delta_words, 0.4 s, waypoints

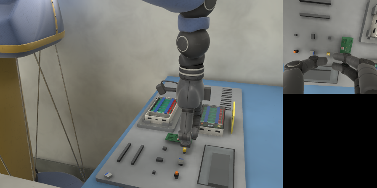R 124 384 658, 2 100 1, 28 -2 96, 12, tips 0 -18 159, 15 16 160, -15 16 160. Base. Camera 433, 0 36 93, 100 0 0

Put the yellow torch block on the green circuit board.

R right 1 up 1 near 5 tipnear 1 ccw 1 tipleft 1 close 1t500500499i500500500m500500500 B500500500
